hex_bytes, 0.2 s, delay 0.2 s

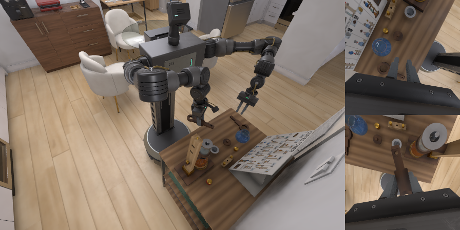R 170 678 525, 16 98 -9, -47 0 -88, 33. L 453 749 662, -25 93 -28, -77 -1 64, 21. Base. Camera 953, 2 77 64, 100 -2 0

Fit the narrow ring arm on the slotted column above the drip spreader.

8988417E77AD7FF9C1C69800800800800800800CFC800800800
